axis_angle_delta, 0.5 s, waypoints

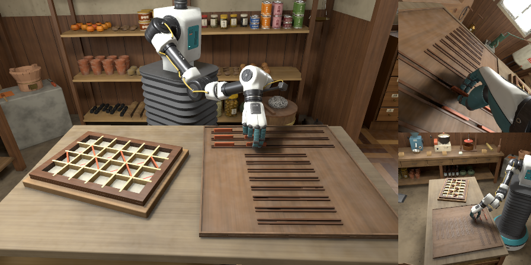R 638 -353 27, 0 0 -100, 58 -81 0, 13, tips 15 31 125, 21 60 125, 4 59 125, -9 38 59, -21 38 55. Base. Camera 981 -1102 531, -54 68 -50, 79 61 -3

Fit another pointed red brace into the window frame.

position: 0.0 0.0 0.0; gripper: 0.0; thumb: 0.1 1.4 -0.2; index: 0.0 -0.7 -0.1; middle: 0.0 -1.0 -0.4; ring: 0.0 0.0 0.0; little: 0.1 0.0 0.0
